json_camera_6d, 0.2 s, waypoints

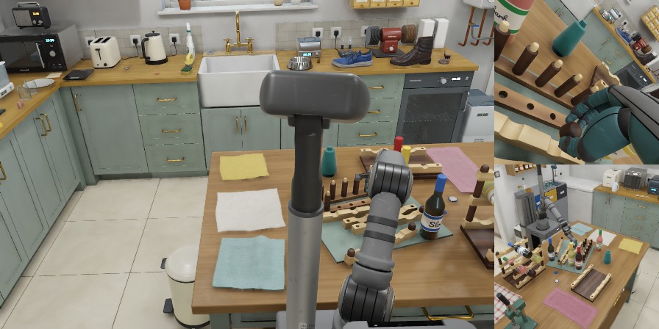R 422 96 1381, 4 85 52, 12 -52 85, 16, tips 13 26 104, 20 54 105, 5 55 104. Base. Camera 908, -4 -86 -51
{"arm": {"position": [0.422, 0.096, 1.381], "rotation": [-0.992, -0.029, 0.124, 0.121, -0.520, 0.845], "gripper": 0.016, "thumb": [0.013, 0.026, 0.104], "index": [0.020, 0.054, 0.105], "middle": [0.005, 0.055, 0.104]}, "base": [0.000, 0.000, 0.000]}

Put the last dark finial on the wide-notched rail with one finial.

{"arm": {"position": [0.391, 0.123, 1.341], "rotation": [-0.996, 0.075, -0.056, -0.087, -0.504, 0.859], "gripper": 0.001, "thumb": [0.014, 0.040, 0.099], "index": [0.019, 0.046, 0.102], "middle": [0.005, 0.048, 0.102]}, "base": [0.000, 0.000, 0.000]}
